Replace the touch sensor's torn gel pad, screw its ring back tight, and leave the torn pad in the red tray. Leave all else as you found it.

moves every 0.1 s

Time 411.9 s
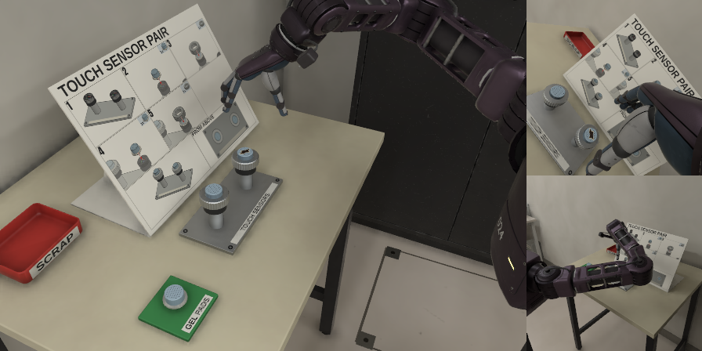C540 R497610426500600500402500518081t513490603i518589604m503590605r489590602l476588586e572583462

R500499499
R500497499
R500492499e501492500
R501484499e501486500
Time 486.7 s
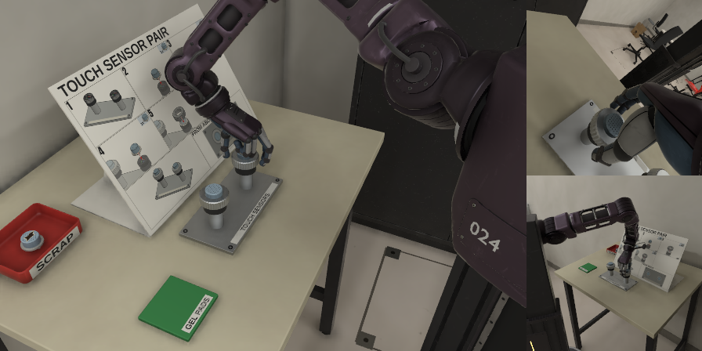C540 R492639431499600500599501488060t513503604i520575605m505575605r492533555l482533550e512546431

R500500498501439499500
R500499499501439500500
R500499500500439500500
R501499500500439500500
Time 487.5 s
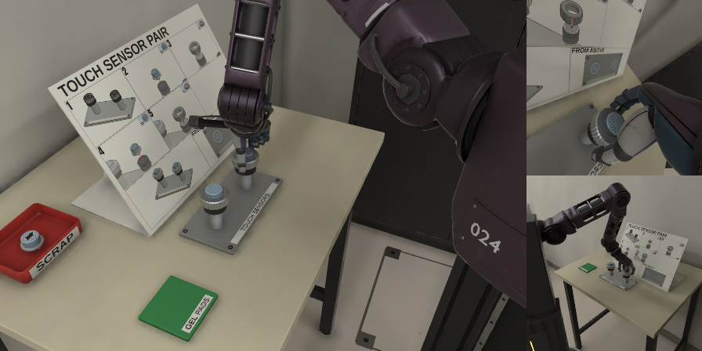C540 R492639430500600500508500600060t513503604i520575605m505575605r492533555l482533550e509534424

hold
hold
hold
R500499499500500500500
Rt500507500i500493500m500493500
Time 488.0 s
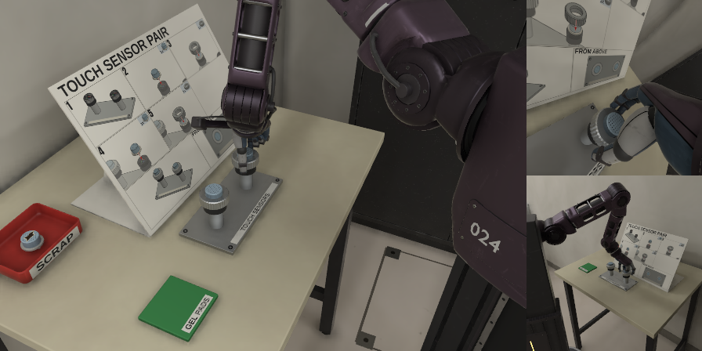C540 R492639431500600500506500600060t513503604i520575605m505575605r492533555l482533550e509534424

R500499500500501500500t500512500i500489500m500488500
Rt500512500i500489500m500488500
R500500499500501500500t500499500i499499500m500498500
R500500498500504500500t501514498i499495499m500495498r500500499l501500499
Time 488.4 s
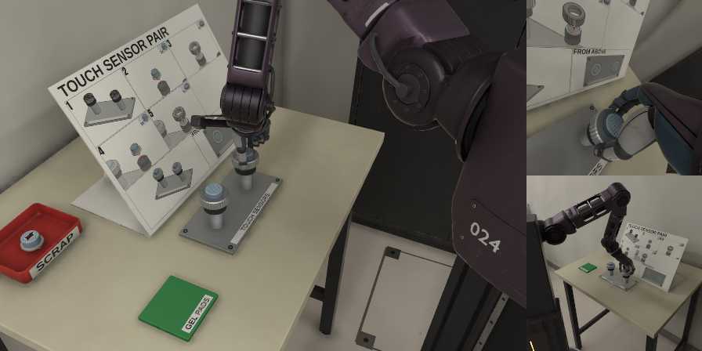C540 R492639431500600500508500600048t513508605i520569606m505569606r492533555l482533550e509533424

R500500498500513500500t502528494i498489498m500489496r500500497l501500498
R500500499501524500500t503536490i498483497m500484495
R500500500501538500500l500500498
R500499500500549500500t504536489i498480497m500481495r500500498l500500498
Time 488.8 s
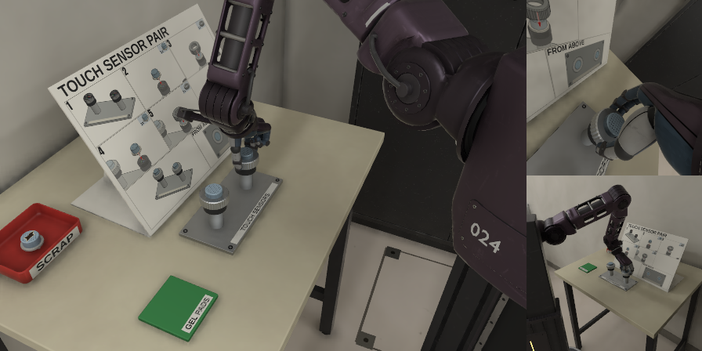C540 R491639431500600500547500588044t511511604i520568605m505568605r492533553l482533548e508536425

R501499500500554500500r500500498
R501500499500555500500t505536489r500500498l501500498
R501500499500555500500
R500500499500555500500i498481496r500500498l500500498
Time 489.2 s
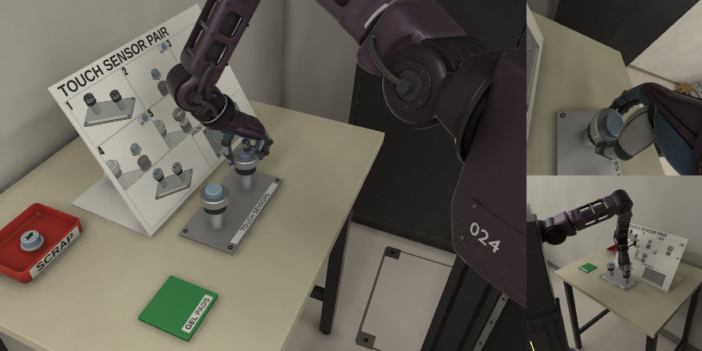C540 R492639431500600500596500530044t512511605i520568606m505568605r492533551l483533546e507541427

R500500499500555500500
R500500499500554500500
R500500499500554500500r500501498l500501499
R500500498500554500500
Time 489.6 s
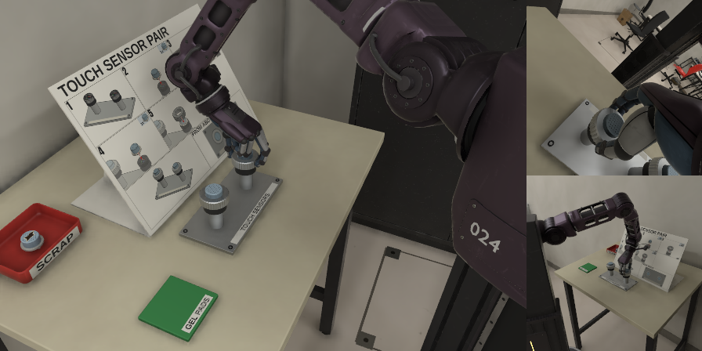C540 R492639431500600500589500454044t512511605i520568605m505568605r492534548l482534544e508544428

R500500498500555500500
R500499499500555500500
R500499499500554501500
R500500498500554501500t505537488r499501499l500501499
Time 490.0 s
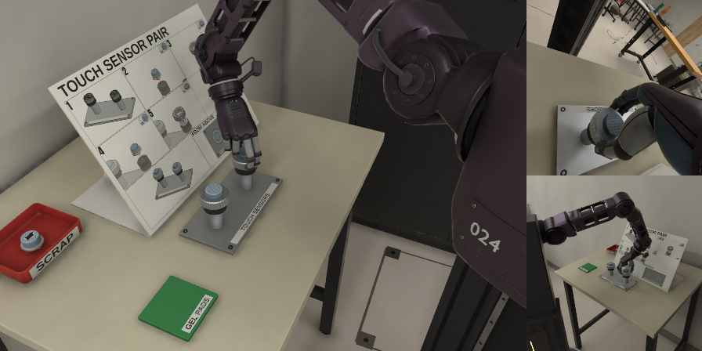C540 R492639431500600501531501405044t513511605i520568605m505568605r492534548l482534544e513542430

R500500498500554500500e521492508
R500499499499554500500
R500499499499555501500
R500500499500555501500t503537488m499482495r500501500
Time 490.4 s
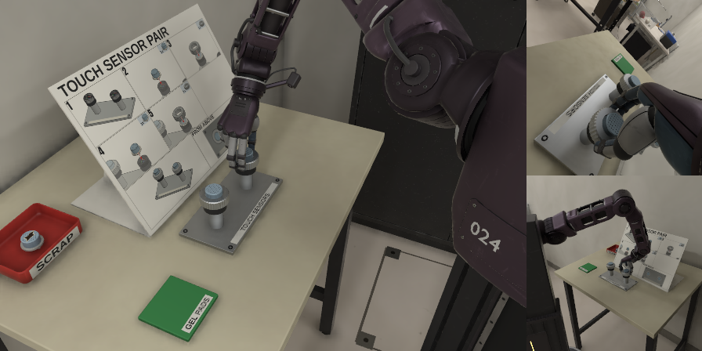C540 R491639431500600500455500411044t514511605i520568605m505567605r491535547l482535543e522538433

R500499498500554500500
R499499499500552500500
R499499499500547500500
R499499499500541501500
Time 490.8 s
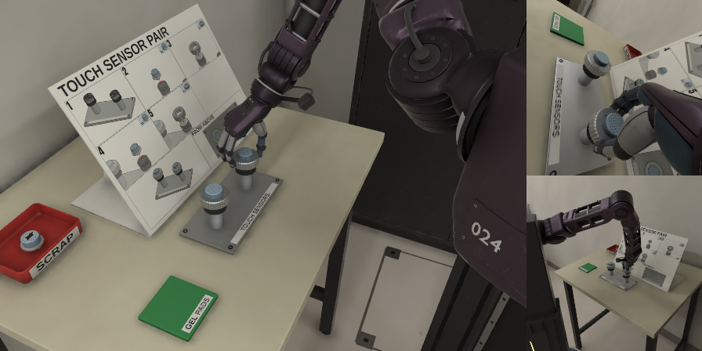C540 R492639431500600500407500462044t515511605i520568605m504567605r491536547l482535543e540536436

R500499499500538500500
R501500498500539499500t501537488i499481496e576559507
R500500498500541500500e557563500
R500500499501545500500e531551498
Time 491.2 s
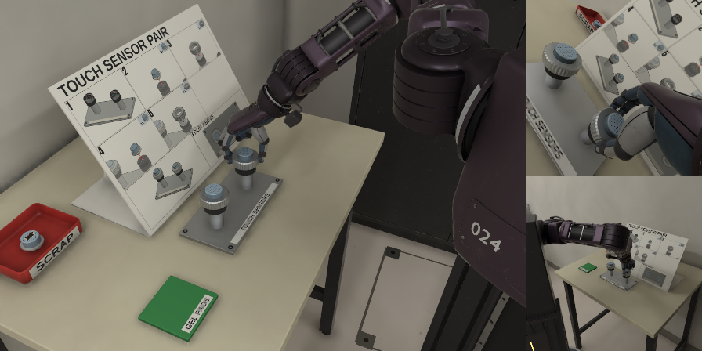C540 R492639431500600499402501518044t512512604i521568605m504568605r491536547l482535543e569556439

R499500499501550500500
R499500500501554500500e482527504
R499499500501555500500e453496511
R499500500502551500500
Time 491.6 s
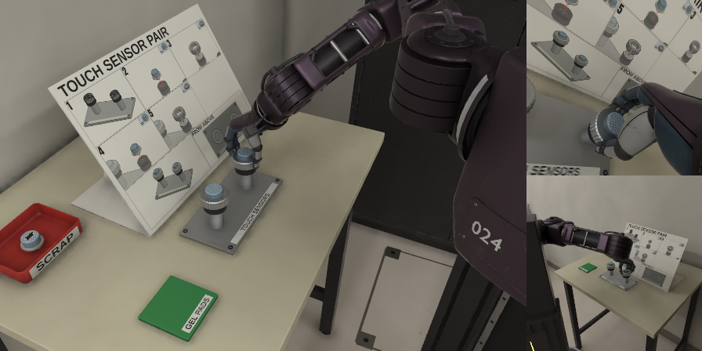C540 R492639431500600499440501580044t512512604i521568605m504568605r491536547l482535543e564567440

R499499500502545500500
R499499500501539500500e427455500
R499499500501534499500e426448493
R500500499501530499500e443467488
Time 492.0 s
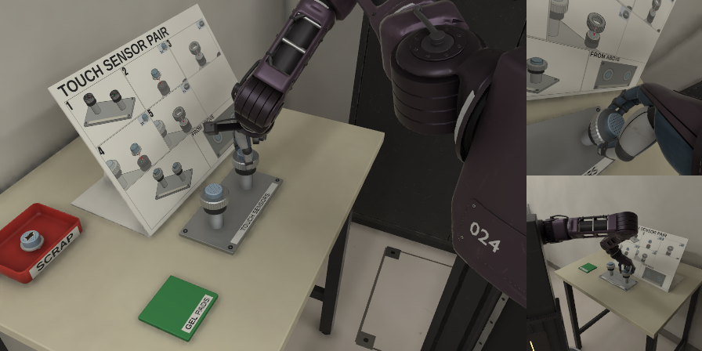C540 R491639431500600500490500599044t508511604i522567605m505568605r491536547l482535543e538555441

R501499499500526500500e461482488
R501499499500523500500t510536489m499480494e473489491
R501499499500520500500e479494492
R501499499500516500500t513536489
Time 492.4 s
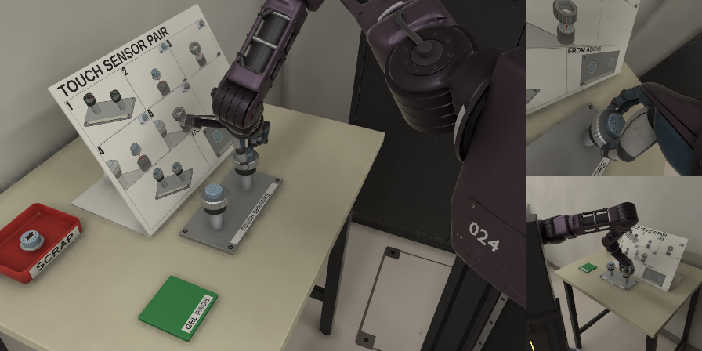C540 R491639431500600500519500598043t504512604i523566605m506569605r491536547l482535543e525549437

R502499499500511500500e492498497
R501499499500495500500t518536489i495483497e503501501
hold
Rt517537488
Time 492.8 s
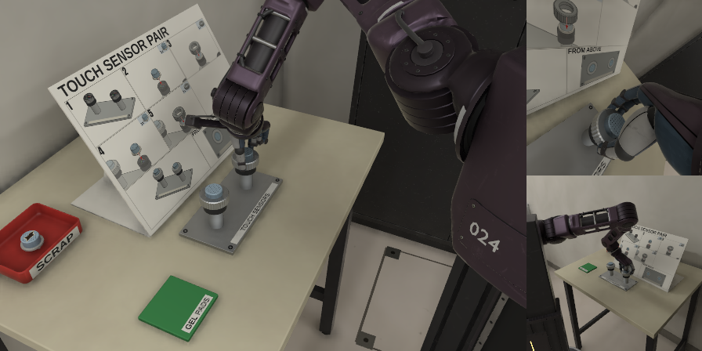C540 R491639431500600500516500599044t510511604i522567605m505569605r491536547l482535543e525549437

hold
hold
R500499499500500500500
hold
hold
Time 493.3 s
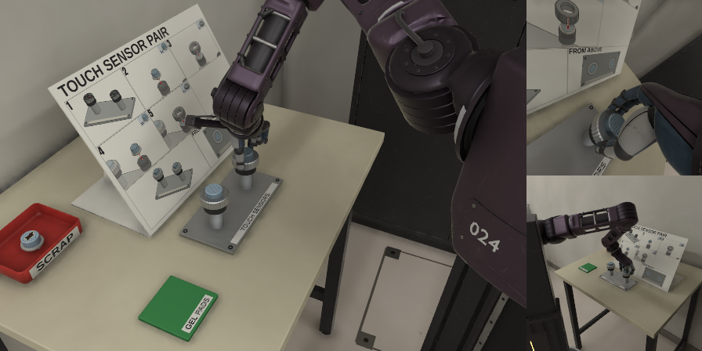C540 R491639431500600500516500599043t512512604i522566605m505569605r491536547l482535543e525549437

hold
R500499499500500500500
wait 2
Rt511536488i496482496
Rt508527494i497487498m500486497
R501499499500502500500t502508499i499496499m500496499
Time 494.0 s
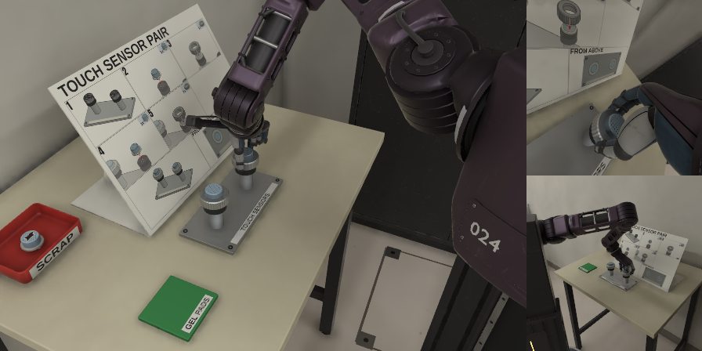C540 R491639431500600500514500599044t513511604i521567605m505569605r491536547l482535543e525549437

Rt500499500i501501500m500501500e498497499
Rt500497500i500504500m500503500
R501498498t501494499i500505500m500505500e495494497
R501494498500500500500t501482498i499518499m500518499r500498502l500500502e499491498
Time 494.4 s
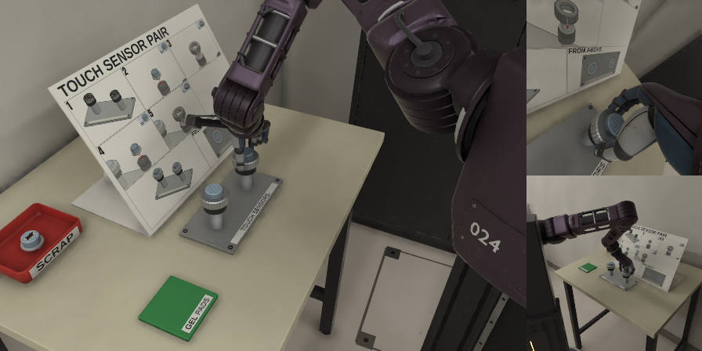C540 R491639431500600500516500599051t513508604i522570605m505572606r491536547l482535543e524548437

R501489499500497500500t500479498i499520499m500519500r500499505l500498504e503487498
R500480499500489500500t500484499r500499504l501497504e508477496
R501473499500479500500t499494499i499506499m500505499l501498504e514466493
R502472498500465500500m500501500r500500502l500500502e524461492
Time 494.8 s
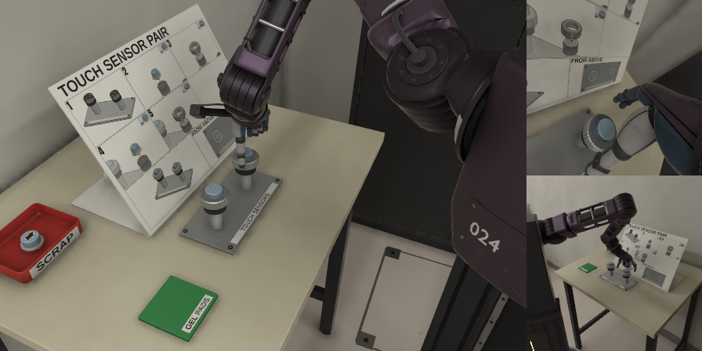C540 R491632431500600500500500600081t513488603i521590604m505590605r491534551l482533547e527538435

R504474497500455500500l500500503
R506476496500450500500t500501500r500500502l500500502
R508479495500451500500r500500502
R509482495500457500500
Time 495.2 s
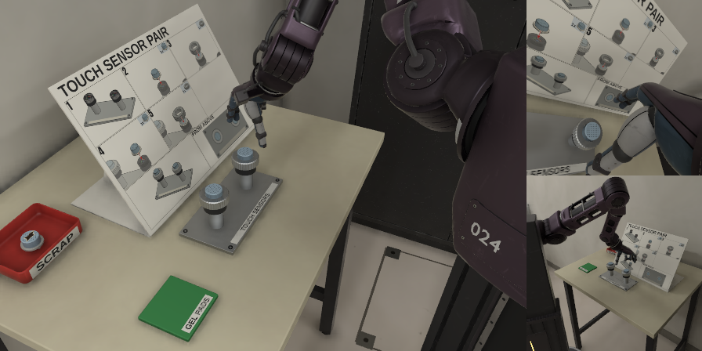C540 R493622430500600500438500579081t513490603i520590604m505590606r491534554l482533550e543524430

R508485495500466501500r500500502
R506486496500471501500e513477483
R506488497500477501500e482467473
R506491497500482499500e461466468
